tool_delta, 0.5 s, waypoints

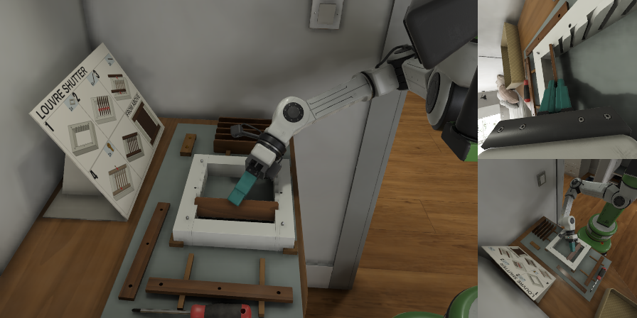R 6 555 672, -54 61 -58, 4 71 70, 5. Base. Camera 617, 1 56 83, 100 -2 0

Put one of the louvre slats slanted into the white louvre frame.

R489500517500500500510 B500500500
